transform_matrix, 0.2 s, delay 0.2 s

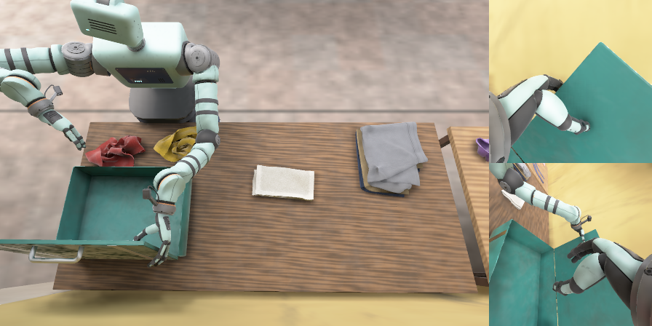R 455 -142 371, 42 8 -90, 50 81 30, 52, tips 13 7 104, 18 72 106, 4 72 105. L 787 117 374, 70 -71 -7, -71 -70 8, 62, tips 13 -3 104, 18 -77 105, 4 -77 105. Base. Camera 791 403 1135, -33 -1 -94, -1 100 -1
right matrix: -0.754 0.503 0.423 0.455 0.583 0.809 0.077 -0.142 -0.303 0.304 -0.903 0.371; gripper: 0.052; thumb: 0.013 0.007 0.104; index: 0.018 0.072 0.106; middle: 0.004 0.072 0.105
left matrix: 0.108 -0.706 0.700 0.787 0.003 -0.704 -0.711 0.117 0.994 0.079 -0.073 0.374; gripper: 0.062; thumb: 0.013 -0.003 0.104; index: 0.018 -0.077 0.105; middle: 0.004 -0.077 0.105
base: 0.000 0.000 0.000

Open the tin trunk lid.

left matrix: 0.108 -0.704 0.702 0.797 0.003 -0.706 -0.708 0.117 0.994 0.078 -0.074 0.374; thumb: 0.012 -0.002 0.104; index: 0.017 -0.077 0.105
